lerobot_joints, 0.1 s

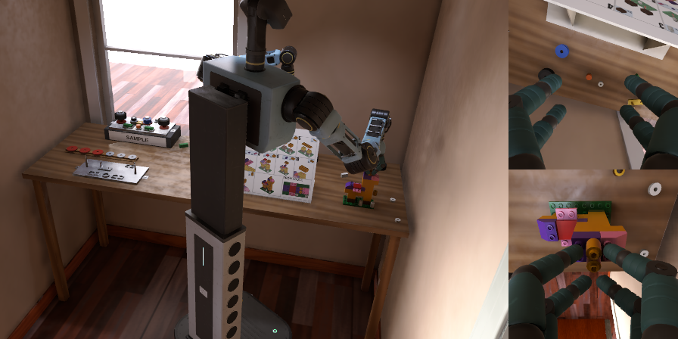R joints 38 20 -33 75 33 -105 79, 522 -220 970, -7 -7 -100, 57 -82 2, 19, tips 18 -17 131, 19 18 131, -19 11 129, -19 -10 129. L joints 63 49 -58 111 76 -105 16, 449 200 1127, 0 0 -100, -78 63 -1, 62, tips 18 39 131, 19 -39 131, -19 -38 131, -19 38 131. Torso joints 863. Base. Camera -986 -1024 1904, 62 60 -50, 71 -70 5
{"right_j1.pos": 38.3, "right_j2.pos": 20.2, "right_j3.pos": -33.0, "right_j4.pos": 75.4, "right_j5.pos": 33.1, "right_j6.pos": -105.1, "right_j7.pos": 79.4, "right_grip.pos": 17, "right_thumb_x.pos": 17.9, "right_thumb_y.pos": -17.5, "right_thumb_z.pos": 130.9, "right_index_x.pos": 18.6, "right_index_y.pos": 18.0, "right_index_z.pos": 131.2, "right_middle_x.pos": -18.6, "right_middle_y.pos": 11.1, "right_middle_z.pos": 129.0, "right_ring_x.pos": -18.6, "right_ring_y.pos": -9.6, "right_ring_z.pos": 128.8, "left_j1.pos": 62.5, "left_j2.pos": 48.9, "left_j3.pos": -58.2, "left_j4.pos": 110.9, "left_j5.pos": 76.4, "left_j6.pos": -105.2, "left_j7.pos": 16.2, "left_grip.pos": 55, "left_thumb_x.pos": 18.3, "left_thumb_y.pos": 38.9, "left_thumb_z.pos": 130.8, "left_index_x.pos": 18.6, "left_index_y.pos": -39.1, "left_index_z.pos": 131.0, "left_middle_x.pos": -18.6, "left_middle_y.pos": -38.3, "left_middle_z.pos": 131.1, "left_ring_x.pos": -18.6, "left_ring_y.pos": 38.3, "left_ring_z.pos": 131.1, "t1.pos": 863.2, "forward.pos": 0.0, "left.pos": 0.0, "turn_left.pos": 0.0}

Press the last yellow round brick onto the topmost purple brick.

{"right_j1.pos": 39.8, "right_j2.pos": 20.7, "right_j3.pos": -31.8, "right_j4.pos": 79.0, "right_j5.pos": 34.1, "right_j6.pos": -109.9, "right_j7.pos": 80.4, "right_grip.pos": 62, "right_thumb_x.pos": 17.9, "right_thumb_y.pos": -45.4, "right_thumb_z.pos": 130.9, "right_index_x.pos": 18.6, "right_index_y.pos": 44.0, "right_index_z.pos": 131.2, "right_middle_x.pos": -18.6, "right_middle_y.pos": 42.1, "right_middle_z.pos": 131.0, "right_ring_x.pos": -18.6, "right_ring_y.pos": -41.6, "right_ring_z.pos": 130.8, "left_j1.pos": 62.5, "left_j2.pos": 49.0, "left_j3.pos": -58.2, "left_j4.pos": 111.0, "left_j5.pos": 76.4, "left_j6.pos": -105.1, "left_j7.pos": 16.3, "left_grip.pos": 55, "left_thumb_x.pos": 18.3, "left_thumb_y.pos": 38.7, "left_thumb_z.pos": 130.8, "left_index_x.pos": 18.6, "left_index_y.pos": -38.8, "left_index_z.pos": 131.0, "left_middle_x.pos": -18.6, "left_middle_y.pos": -37.8, "left_middle_z.pos": 131.2, "left_ring_x.pos": -18.6, "left_ring_y.pos": 37.7, "left_ring_z.pos": 131.4, "t1.pos": 863.3, "forward.pos": 0.0, "left.pos": 0.0, "turn_left.pos": 0.0}
